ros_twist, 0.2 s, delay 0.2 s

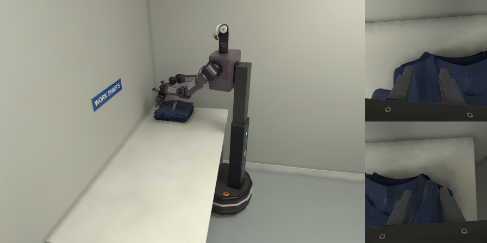R 720 -157 926, 43 22 -88, 32 -95 -9, 40. L 691 10 923, 44 3 -90, 7 -100 0, 38. Base. Camera -558 1850 1909, 42 -78 -47, -89 -45 -4

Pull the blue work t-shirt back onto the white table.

right_twist: {linear: {x: 0.014, y: 0.007, z: -0.059}, angular: {x: 0.11, y: -0.03, z: 0.04}}
right_gripper: {position: 0.040}
left_twist: {linear: {x: 0.013, y: -0.003, z: -0.058}, angular: {x: -0.02, y: -0.07, z: 0.00}}
left_gripper: {position: 0.038}
cmd_vel: {linear: {x: 0.000, y: 0.000}, angular: {z: 0.00}}
